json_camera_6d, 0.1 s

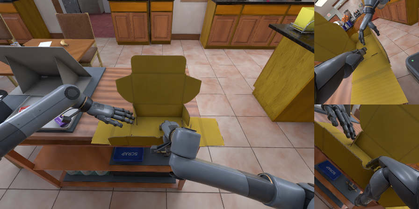R 37 152 607, -6 65 75, -15 -75 64, 96, tips 17 -8 122, 29 106 123, 6 108 124, -18 107 121. L -208 101 642, 9 74 66, -98 17 -7, 28, tips 58 -103 74, 33 -143 96, 6 -152 102, -22 -144 97. Base. Head 0 45. Camera 1399, 0 -71 -71
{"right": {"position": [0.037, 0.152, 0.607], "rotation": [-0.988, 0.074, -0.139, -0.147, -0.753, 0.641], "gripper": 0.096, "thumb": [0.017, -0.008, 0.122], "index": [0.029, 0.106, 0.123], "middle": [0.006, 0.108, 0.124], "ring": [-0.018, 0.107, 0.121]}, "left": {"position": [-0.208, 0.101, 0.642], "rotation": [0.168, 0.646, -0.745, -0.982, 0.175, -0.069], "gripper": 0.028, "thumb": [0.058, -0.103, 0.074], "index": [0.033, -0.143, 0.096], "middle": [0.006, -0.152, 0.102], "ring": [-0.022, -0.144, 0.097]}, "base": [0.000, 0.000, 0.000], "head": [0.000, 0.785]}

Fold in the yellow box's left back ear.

{"right": {"position": [0.038, 0.159, 0.613], "rotation": [-0.988, 0.069, -0.141, -0.146, -0.726, 0.672], "gripper": 0.083, "thumb": [0.018, -0.008, 0.122], "index": [0.029, 0.106, 0.123], "middle": [0.006, 0.099, 0.127], "ring": [-0.018, 0.107, 0.121]}, "left": {"position": [-0.169, 0.103, 0.655], "rotation": [0.156, 0.679, -0.717, -0.985, 0.164, -0.059], "gripper": 0.028, "thumb": [0.058, -0.103, 0.074], "index": [0.033, -0.143, 0.096], "middle": [0.006, -0.152, 0.101], "ring": [-0.022, -0.144, 0.097]}, "base": [0.000, 0.000, -0.001], "head": [-0.001, 0.785]}
